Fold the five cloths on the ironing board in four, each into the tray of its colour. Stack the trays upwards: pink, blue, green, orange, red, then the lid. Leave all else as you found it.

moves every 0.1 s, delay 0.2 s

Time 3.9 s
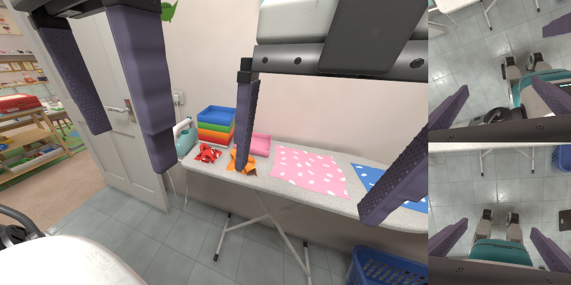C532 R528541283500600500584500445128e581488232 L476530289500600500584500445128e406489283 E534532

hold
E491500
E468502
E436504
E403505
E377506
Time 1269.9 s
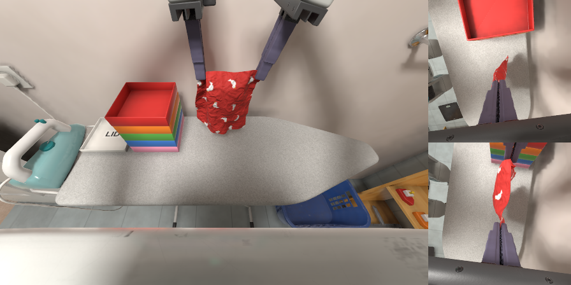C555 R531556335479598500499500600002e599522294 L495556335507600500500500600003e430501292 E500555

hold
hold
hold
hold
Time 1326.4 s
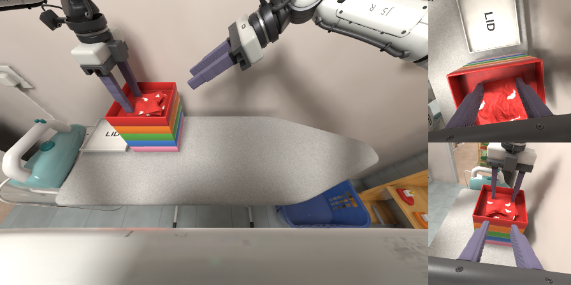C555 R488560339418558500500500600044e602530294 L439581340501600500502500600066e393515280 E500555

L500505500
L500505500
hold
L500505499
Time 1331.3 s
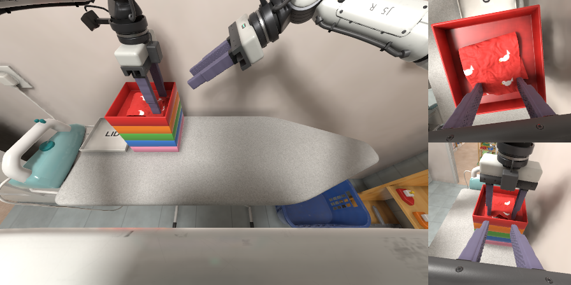C555 R488559339418558500500500600044e602530294 L460581340500600500501500600074e405512288 E500555

hold
L499491500
L497482500500500500497
L492479499
L487481499
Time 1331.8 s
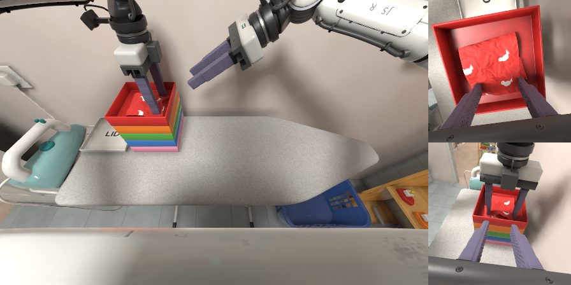C555 R488559339418558500500500600044e602530293 L460579340500600500501500600074e405511288 E500555

L480483498
L474486497499500500494
L472489496
L473492496500500500495
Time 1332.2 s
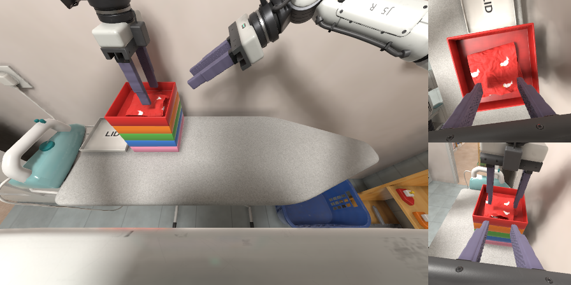C555 R488559339418558500500500600044e602530293 L453571339500600500501500600065e400509284 E500555

L473494496
L473494496500499500495
L474495495e487499487
L475496495500499500496
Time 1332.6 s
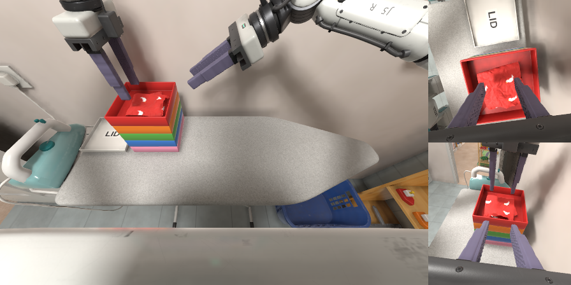C555 R488559339418558500500500600044e602530293 L441568337500600500501500600055e393510278 E500555

L476497495
L479499496
L488500498
L496500500
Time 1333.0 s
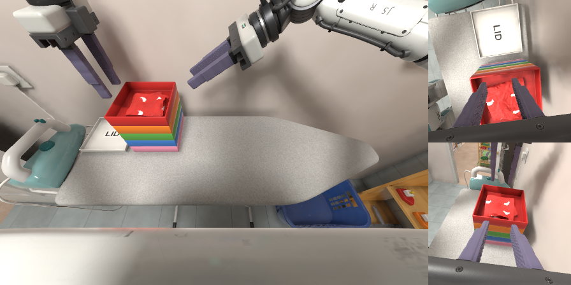C555 R488559339418558500500500600044e602530294 L429566335501600500500500600051e388511273 E500555

hold
L500500500
L498500499500500500496
L488500494
